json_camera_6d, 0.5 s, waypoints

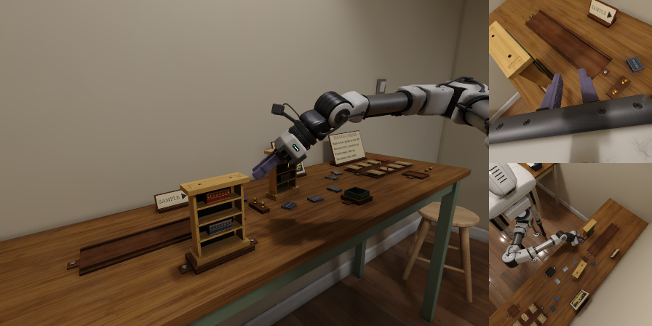R 34 21 590, -74 64 21, 5 -25 97, 28. Base. Camera 1142, -4 -97 -25
{"arm": {"position": [0.034, 0.021, 0.590], "rotation": [-0.666, -0.730, -0.153, 0.054, -0.251, 0.966], "gripper": 0.028}, "base": [0.000, 0.000, 0.000]}

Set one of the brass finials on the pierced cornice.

{"arm": {"position": [0.099, 0.096, 0.681], "rotation": [-0.595, -0.798, 0.098, 0.464, -0.241, 0.853], "gripper": 0.028}, "base": [0.000, 0.000, 0.000]}
